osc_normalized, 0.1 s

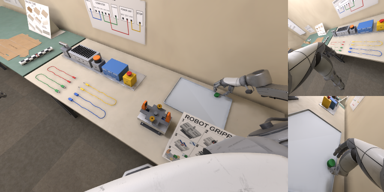R 463 -690 53, 0 -1 -100, 86 51 0, 44, tips 14 21 134, 26 81 135, 7 81 135, -11 44 71. L 473 397 373, 0 0 -100, -100 0 0, 104, tips 9 10 133, 25 -112 135, 6 -113 135, -11 -113 131. Base. Camera 123 -23 733, 56 -18 -81, -30 -95 0

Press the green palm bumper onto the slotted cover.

[0.016, 0.006, -0.051, 0.000, 0.000, 0.000, 0.16, 0.000, 0.000, 0.000, 0.000, 0.000, 0.000, 0.000, 0.000, 0.000, 0.000, 0.000, 0.000, 0.000, 0.000, 0.000, 0.000, 0.000, 0.000, -1.00, 0.000, 0.000, 0.000, 0.000, 0.000, 0.000, 0.000, 0.000, 0.000, 0.000, 0.000, 0.000, 0.000, 0.000, 0.000]
